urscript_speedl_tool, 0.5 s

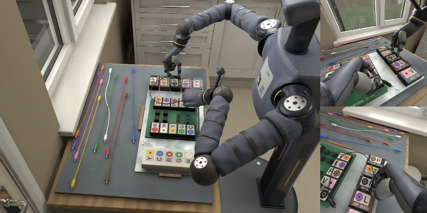R 75 903 1096, 30 85 -43, -92 39 12, 9, tips 15 30 124, 15 64 125, 7 44 74, -10 41 66, -21 39 60. L 140 907 940, 3 84 54, 98 8 -18, 10, tips 15 -29 124, 15 -64 125, 7 -44 75, -10 -40 66, -22 -39 60. Base. Camera 977, 0 71 70, 100 -1 0

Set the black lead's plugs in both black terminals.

speedl(in_tool([-0.001, 0.001, 0.000, 0.00, 0.00, 0.00]), a=5) # right
rq_move(248) # right
set_thumb([0.000, 0.010, 0.000]) # right
set_index([0.000, -0.008, 0.000]) # right
set_middle([0.000, 0.000, 0.000]) # right
set_ring([0.000, 0.000, 0.000]) # right
set_little([0.000, 0.000, 0.000]) # right
speedl(in_tool([0.000, 0.000, 0.000, 0.00, 0.00, 0.00]), a=5) # left
rq_move(229) # left
set_thumb([0.000, 0.000, 0.000]) # left
set_index([0.000, 0.000, 0.000]) # left
set_middle([0.000, 0.000, 0.000]) # left
set_ring([0.000, 0.000, 0.000]) # left
set_little([0.000, 0.000, 0.000]) # left
set_base([0.000, 0.000, 0.000])
